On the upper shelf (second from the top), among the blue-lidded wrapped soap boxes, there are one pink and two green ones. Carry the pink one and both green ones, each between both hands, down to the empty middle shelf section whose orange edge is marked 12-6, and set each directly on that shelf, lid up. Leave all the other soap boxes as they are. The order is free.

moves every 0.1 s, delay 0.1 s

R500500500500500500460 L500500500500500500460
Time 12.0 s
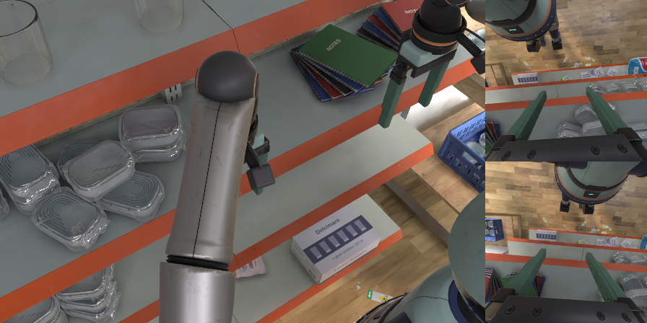C552 R571643386501600501416501446080e633613372 L500649345500600500416500446080e492622282

R495502500497503503460 L495502502502502504460
R486505500493508507460e500507515 L486506504506506509460
R480508501490511509460e501509519 L481508506508509512460
R478508502490511510460e502509518 L479509506508509513460
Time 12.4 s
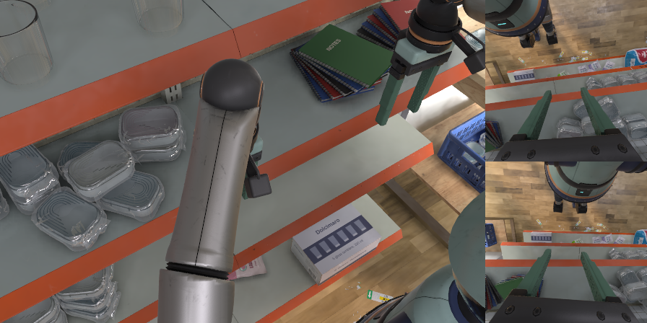C552 R566645386492599492412489455051e633615377 L495652347490599507412494453050e491623279

R479507501490511510460e504510519 L479508506509509514460
R479507501490511511460e505511518 L480508506509509514460
R479507501489511511467e506509514 L480508507509509513500
R479506501489511510500 L480508507508508513500
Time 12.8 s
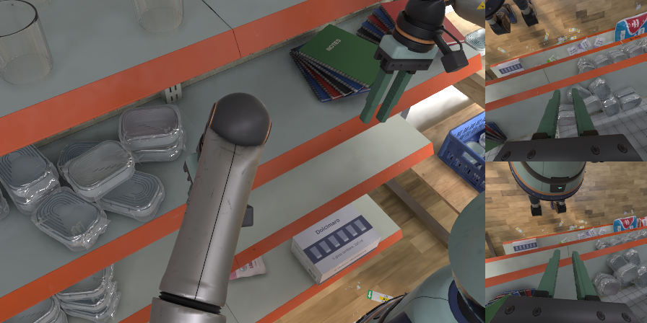C552 R557648386475595480409470473015e635619384 L486655350472593523409481463014e487627272

R478506502490512510500 L480507506509508513500
R479506502490511510500 L481507506509509513500
R479506503490511511500 L480507506508509514500
R479506503490511510500 L481507506508508513500
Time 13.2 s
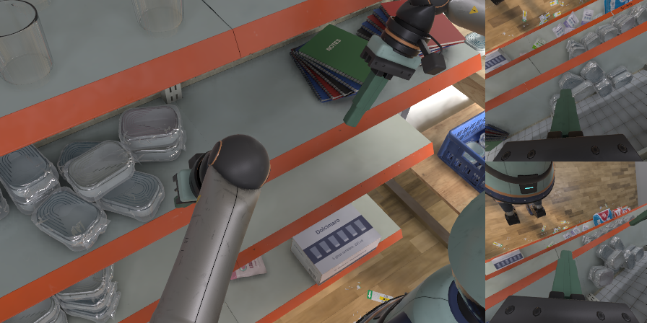C552 R547651387457586471412453494000e638623389 L477659352458582539410467472000e483633265

R480506503490512510500 L482507507509509513500
R479506503490512510500 L481506506509509513500
R479506503490511510500e508506506 L481506506508508513500
R479506503490511511500e507505506 L482507507508509514500
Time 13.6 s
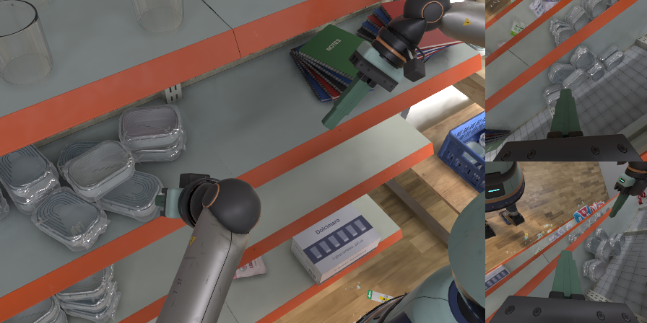C552 R538653388440573468420442517000e641626392 L469661355449567554415453478000e478643258

R480505503490511511500 L482507506508509514500
R480505504490511510500 L482506505509508513500
R480505504490511510500 L483506506509508513500
R479505504490512510500 L483507506508509513500
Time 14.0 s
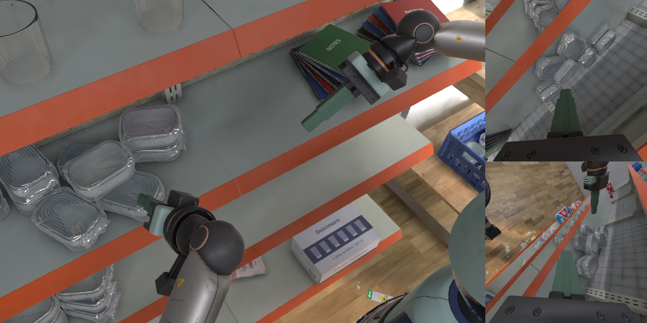C552 R529656389424558469434435539000e644629396 L462664358446548569423439482000e473657252

R479505504490511510500 L483507506508509513500
R480505505490511511500 L483506506509509513500
R480505505490511511500 L483506506509509514500
R481505505490511510500 L484506505508509514500
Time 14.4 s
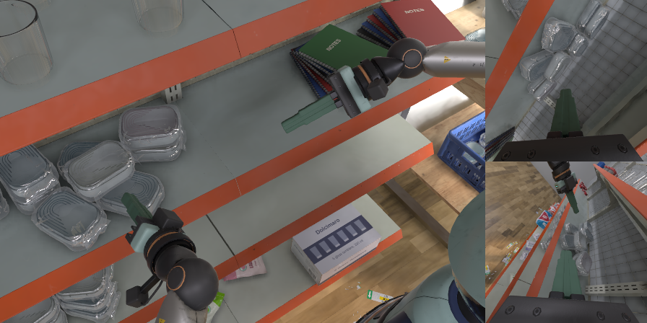C552 R520658391412541475453434559000e643633399 L454666360449527581434426483000e472675246

R480505505490512510500 L484506505508508513500
R480505506490512510500 L484507505509508513500
R481505506490511510500 L485507505509509513500
R481505506490511511500 L485506505508509513500
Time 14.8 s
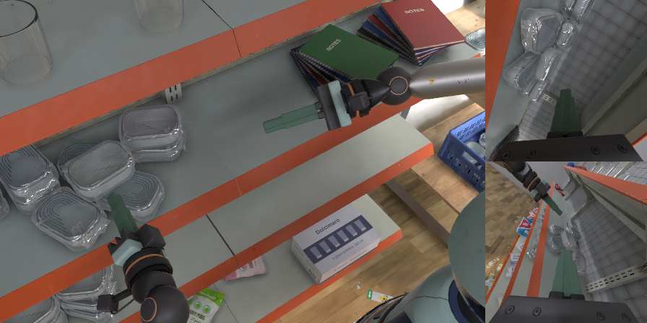C552 R511660393404524486474439575000e639637403 L448669362456506590448417481000e475691242

R481505506490512511500 L485506505508509514500e507515492
R482505506490512510500e482519512 L485506504509509514500e505510496
R482506506490511510500e480522513 L486506504509509513500
R482506507490511510500e477523512 L487506504509509513500
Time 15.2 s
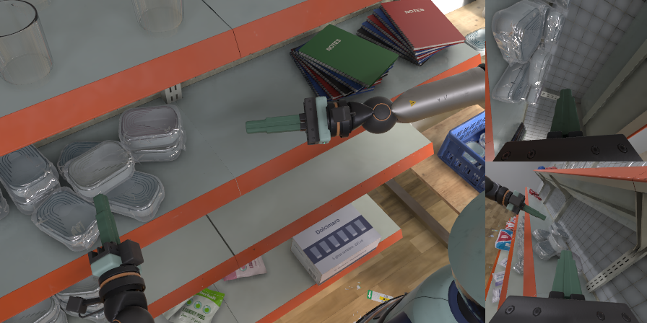C552 R503663396400508500496449586000e632644408 L441672364469487594463410475000e477696241

R482505506490511511500 L487506504509509513500
R483506506490512510500 L487507504509509513500
R483506507490512510500 L487507504509510513500
R483506507490511511500 L487507503508509513500
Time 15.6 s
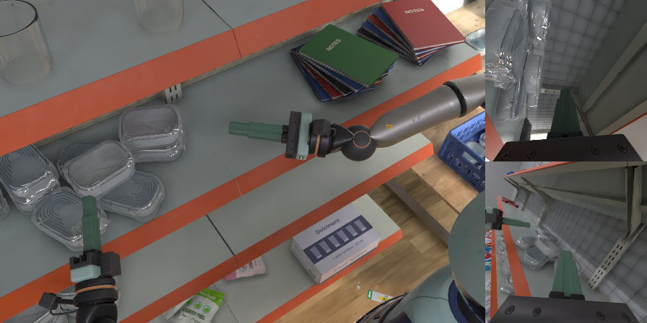C552 R495665398402495517518464592000e620654411 L435674366486470594477408467000e475700246

R483506507490511511500 L487507503508509513500
R483507506490512510500 L487507504509509513500
R488505504493509507500 L492506503506507510500
R495502502 L497503502
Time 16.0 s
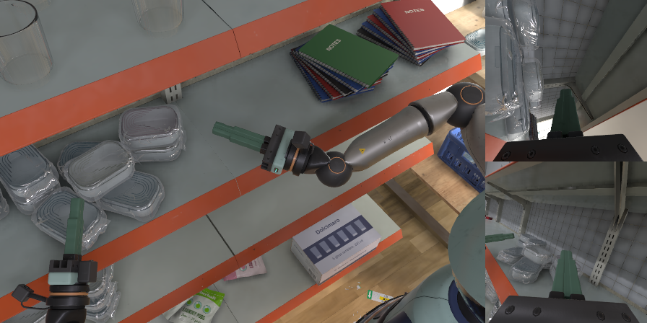C552 R488668400407485533536481591000e607664410 L429677367504458591489410459000e471705257

hold
L501499500500500500500
R500501500500500500500
hold
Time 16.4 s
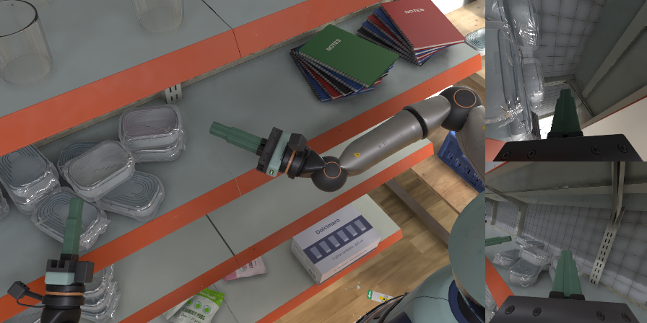C552 R488668401407484534537481591000e607664410 L429677367505458591490410459000e471705257

L500500500
R494501501499500500500 L497500502499500502500
R484505503497500500500 L492501506497500505500
R476508506494500500500 L489501509495500508500
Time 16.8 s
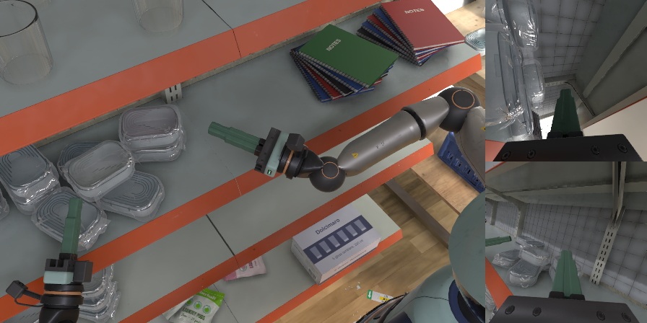C552 R485669401407485535537483591000e605665410 L428677368506460591494408460000e470705259

R472509507491499500500 L488502511493500512500
R474508506490499500500 L489502511492500514500
R478508505490499500500 L490502509491499514500
R481507504491499500500 L492502508491499515500
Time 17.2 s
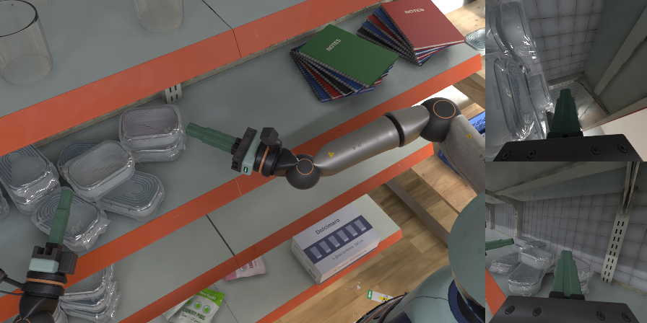C552 R474672404407490535536496593000e596669406 L423678373513473595512405471000e467701267

R483506503491500500500 L493502507491500515500
R484507502490500500500 L494502507491500515500
R485506501490499500500 L495502506491499515500
R487504501489499500500 L496502506491499515500
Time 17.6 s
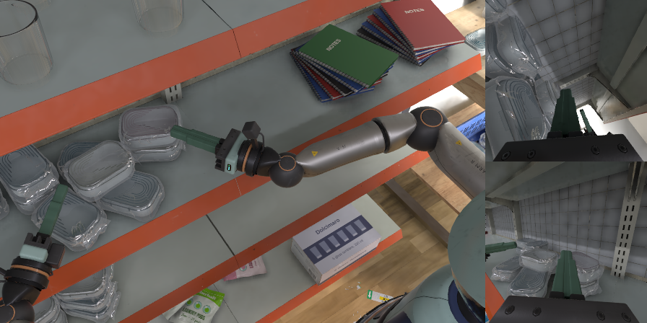C552 R466675405407495535535510593000e591672403 L420679376516489598534407484000e465696272

R488505501489500499500 L495501505491500515500
R488505501490500499500 L495501504491500515500
R488504500490500500500 L496500504491499515500
R489504500489500500500 L496500504492499515500
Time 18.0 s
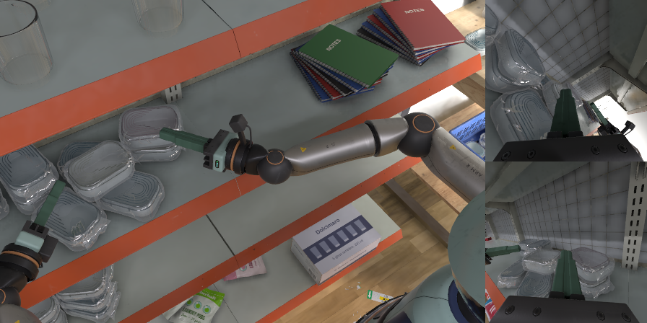C552 R461676405407502535535524591000e587672400 L418680378516506598554416497000e464691276

R490505500489500499500 L496501504492500515500
R490505501489501499500 L495502505492500515500
R489505501489501499500 L495501506492499516500
R489507503489501500500 L494503506492499515500
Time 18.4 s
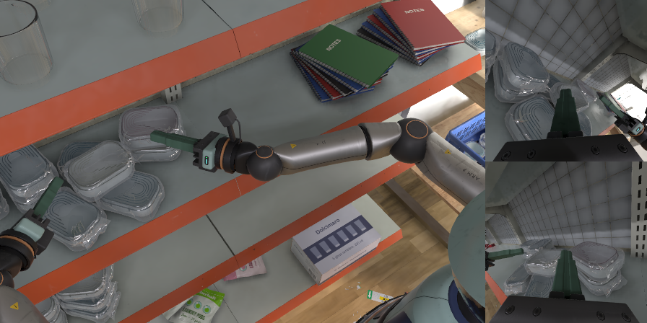C552 R456679405407509535536539585000e583672396 L416680380512522597572431506000e463687279

R489508505489500500500 L493505508491499515500
R490510507490500499500 L492507510492499513500
R491510509492500499500 L492508511494499511500
R493509507495500500500 L494508508496500507500
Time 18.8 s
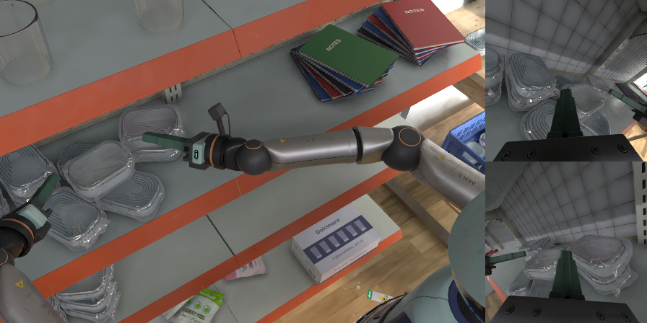C552 R452682408407515533536550578000e579674392 L413683384505534594584448514000e463684285

hold
hold
hold
R500500500
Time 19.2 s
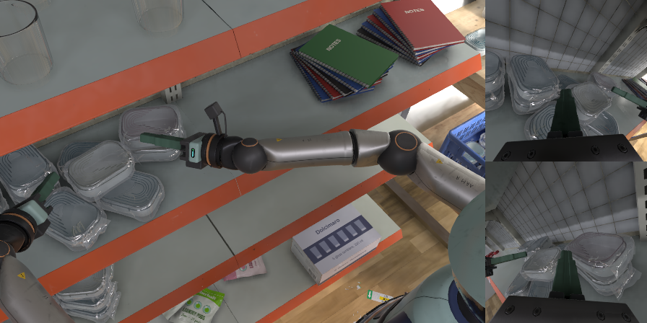C552 R451683409407515533536552577000e578675391 L412684385505536593585450515000e463683286

R499503496500501499500 L501502497500500502500
R497507491500501498500 L503504494500500504500
R497512492 L504510495
R498517497 L503516499
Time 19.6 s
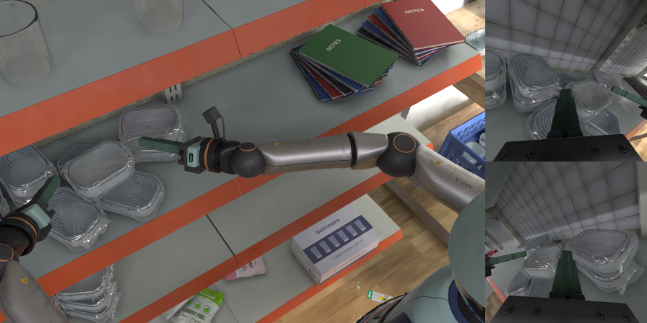C552 R450686406408517534538551577000e577676390 L414686383503536593587453515000e463685282

R499516500 L502516502
R498512499 L502512501
R496506497 L504506502
R493503495 L507502504
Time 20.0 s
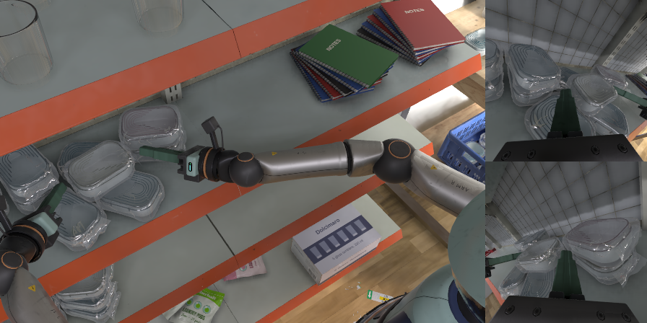C552 R449692406408517534538551577000e576679389 L415691384503536593587453515000e463688281

R492500495 L508501504
R493500495 L507500504
R494499494 L507499505
R495498493 L507498505
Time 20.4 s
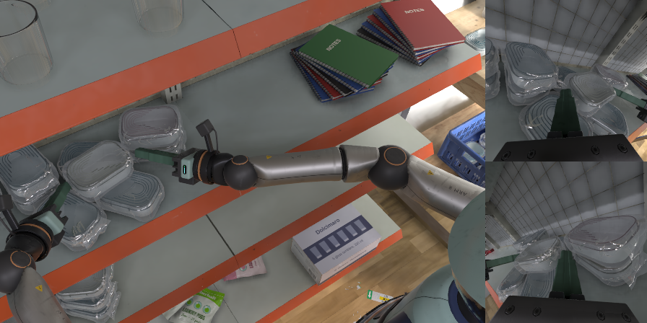C552 R447692406408517536539551577000e573679386 L416692385502536593587453516000e463688279

R496495492 L506495505
R496491492 L506492505
R496487492 L507488505
R496486492 L507487505
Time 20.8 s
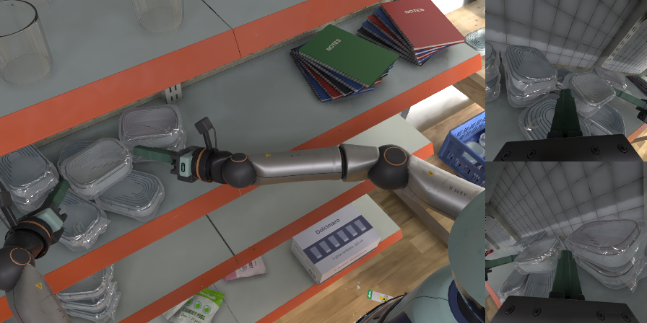C552 R447689406408517536540551576000e573677385 L416688385502536593587453517000e463687279

R496490492 L507491505
hold
L506499505
hold
R498499491 L508498505
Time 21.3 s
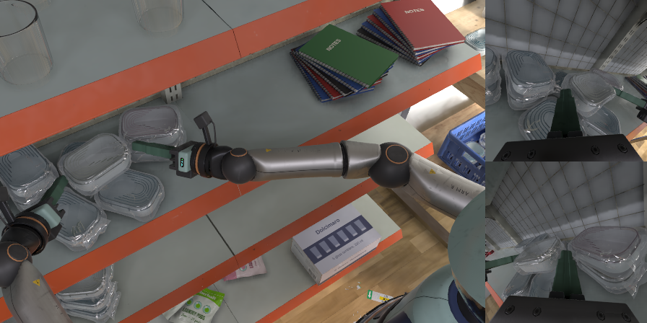C552 R447686406408517536540551576000e573676385 L416686384502536593587453517000e463686280

R504496488500499500500 L514496502501504499500
R512491484500500500500e511490513 L521493499500505499500
R521488480500501501500e515487518 L529489496500506500500
R528486478500502501500e519488520 L536487495501507500500
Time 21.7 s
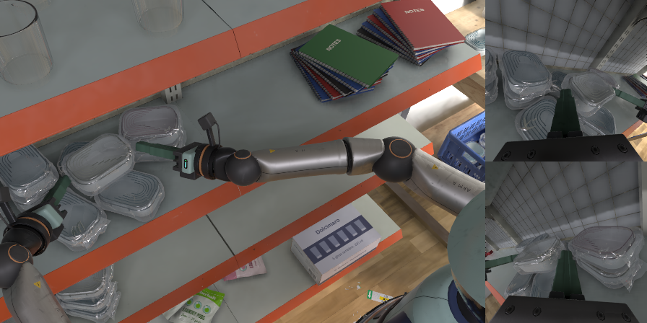C552 R451684403409518538542551576000e578673391 L420684383504537593587453514000e463685276

R535484476500503501500e521488520 L542486495501508499500
R541482475500504500500e521483517 L548484494500509498500
R544481474500505500500 L551482493500509499500
R545481474500505500500 L553480493501509499500
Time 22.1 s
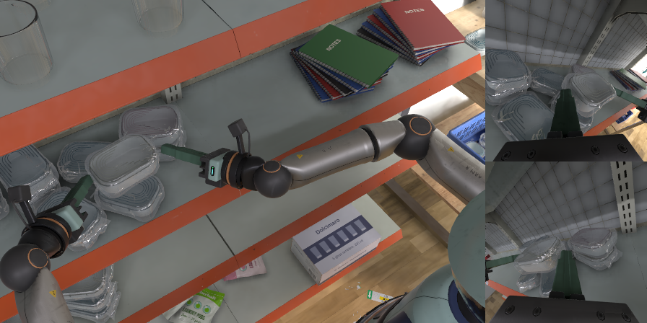C552 R469678396413517546548550572000e587666399 L436678379512537592588453507000e464684267

R545481475500504501500 L554480493501509499500
R544481477499504501500 L554481493500509498500
R545480477500504500500 L556480492500509498500
R544479477500502500500 L557479492501509499500
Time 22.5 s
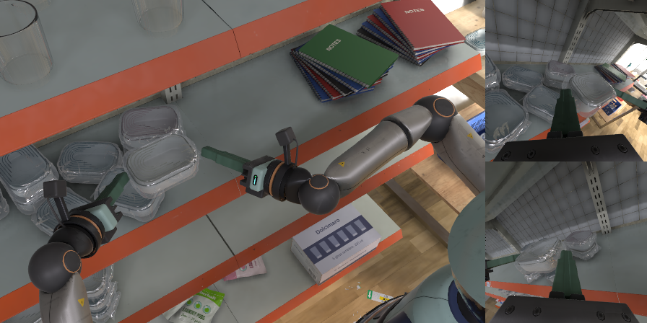C552 R491670388418517555555551566000e595659402 L455670374520537591589454500000e466681260

R543478478500500500500 L558478491
R542477481 L559477491
R537476486500495501500 L556476492500501498500
R530478494499491501500 L550479495500498498500
